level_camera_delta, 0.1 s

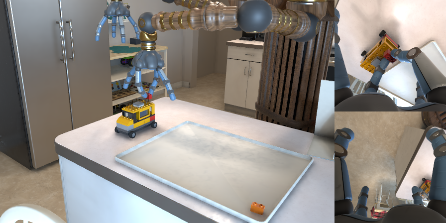R -256 207 1683, 0 100 0, 37 0 -93, 195, tips 0 -110 179, 109 0 179, 0 109 179, -109 0 179. L -78 381 1254, -2 100 -3, 62 4 78, 12, tips 0 15 179, 131 0 168, 0 -16 179, -131 0 168. Base. Camera 1439, 0 35 94, 100 -1 0

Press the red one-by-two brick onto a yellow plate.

R500500500r500500500 L501500499500500500488t500496498i501500500m500505497r499500500 B500500500
